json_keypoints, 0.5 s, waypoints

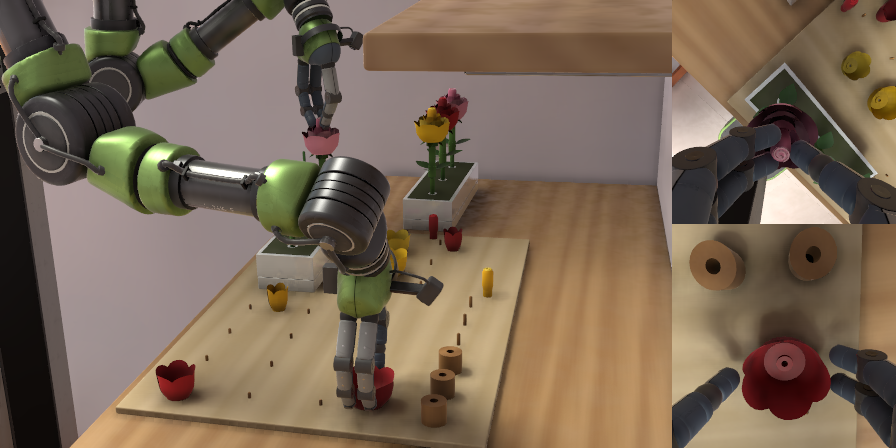R 570 -273 40, 0 0 -100, -2 -100 0, 66, tips 0 -42 146, 12 41 146, -12 41 146. L 381 236 220, 0 0 -100, 69 -73 0, 6, tips 0 13 146, 12 -11 147, -12 -11 147. Base. Camera 797 -1203 546, -25 91 -32, 97 25 -4
{"right": {"points": [569.9, -272.8, 160.2, 570.8, -229.8, 40.1, 569.4, -315.9, 40.2], "thumb": [0.0, -42.0, 145.6], "index": [11.5, 41.4, 146.3], "middle": [-11.5, 41.1, 146.5]}, "left": {"points": [380.9, 236.3, 340.0, 389.8, 226.8, 220.0, 371.7, 246.0, 220.1], "thumb": [0.0, 12.7, 145.6], "index": [11.5, -11.0, 147.1], "middle": [-11.5, -10.8, 146.7]}, "base": [0.0, 0.0, 0.000]}

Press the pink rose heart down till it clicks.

{"right": {"points": [569.8, -272.8, 160.1, 570.7, -229.9, 40.1, 569.3, -315.9, 40.1], "index": [11.5, 41.3, 146.4], "middle": [-11.5, 41.3, 146.6]}, "left": {"points": [381.5, 237.2, 336.8, 388.1, 230.0, 216.8, 374.3, 244.6, 216.8], "thumb": [0.0, 7.9, 143.6], "index": [11.5, -7.4, 145.2], "middle": [-11.5, -8.5, 145.7]}, "base": [-0.1, 0.1, 0.000]}
